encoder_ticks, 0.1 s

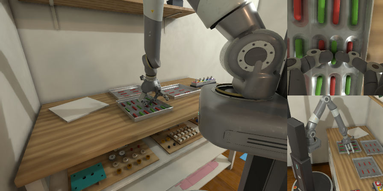R joints 0 32 -33 131 51 9 47, 444 -272 17, 16 -28 -95, -61 -78 13, 3, tips 0 -17 158, 30 115 165, 0 10 161, -30 115 165. Torso joints 763. Base. Camera 177 454 332, 37 -87 -32, -92 -38 -3
2044,2416,1672,3543,2625,2153,2581,3,0,-17,158,30,115,165,0,10,161,-30,115,165,763,0,0,2048

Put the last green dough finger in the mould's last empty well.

2041,2413,1670,3545,2625,2153,2582,4,0,-18,158,30,114,165,0,11,161,-30,115,165,763,0,0,2048
